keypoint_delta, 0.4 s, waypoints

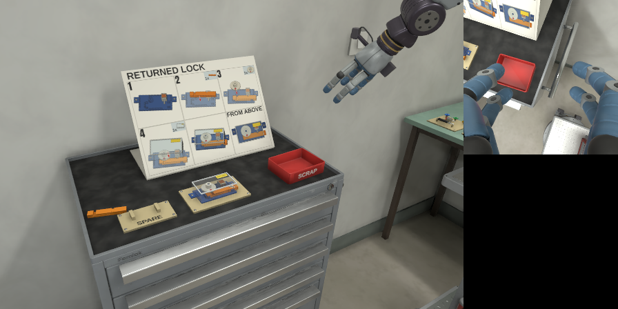R 298 295 903, -47 81 35, 65 4 76, 85, tips 18 -53 148, 18 48 147, -18 48 147, -18 -48 147. Base. Camera 525, 0 48 88, 100 -1 0

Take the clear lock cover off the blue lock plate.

R415562469495483420420489473t500500499i500505499m500504499r500496499 B500500500
